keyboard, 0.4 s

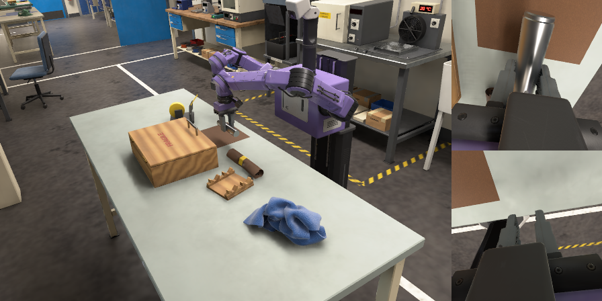R -71 673 1723, 1 100 0, -51 1 86, 24. L -44 684 1447, 0 100 0, 86 0 51, 32. Base. Camera 1644, -4 48 87, 100 8 0

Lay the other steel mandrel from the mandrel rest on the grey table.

L> a22 f14 w45 x10
